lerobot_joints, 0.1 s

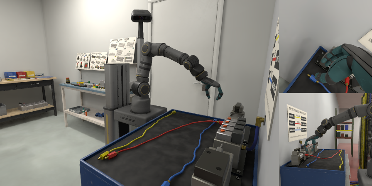R joints 113 -8 104 109 38 35 -26, 516 25 132, 3 21 -98, 100 -1 3, 29, tips 13 19 104, 18 60 105, 4 60 105. Torso joints 570. Base. Camera 697 -865 324, -59 78 -20, 80 60 0
{"j1.pos": 112.7, "j2.pos": -8.0, "j3.pos": 104.0, "j4.pos": 109.2, "j5.pos": 37.8, "j6.pos": 35.2, "j7.pos": -26.2, "grip.pos": 35, "thumb_x.pos": 12.5, "thumb_y.pos": 18.9, "thumb_z.pos": 104.1, "index_x.pos": 17.8, "index_y.pos": 59.8, "index_z.pos": 105.2, "middle_x.pos": 3.6, "middle_y.pos": 60.3, "middle_z.pos": 104.9, "t1.pos": 569.9, "forward.pos": 0.0, "left.pos": 0.0, "turn_left.pos": 0.0}

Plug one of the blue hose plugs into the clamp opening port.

{"j1.pos": 112.4, "j2.pos": -8.2, "j3.pos": 104.0, "j4.pos": 109.2, "j5.pos": 37.7, "j6.pos": 35.1, "j7.pos": -25.8, "grip.pos": 35, "thumb_x.pos": 12.7, "thumb_y.pos": 19.0, "thumb_z.pos": 104.1, "index_x.pos": 17.8, "index_y.pos": 59.6, "index_z.pos": 105.1, "middle_x.pos": 2.9, "middle_y.pos": 60.0, "middle_z.pos": 104.8, "t1.pos": 569.9, "forward.pos": -2.0, "left.pos": -36.0, "turn_left.pos": 0.0}
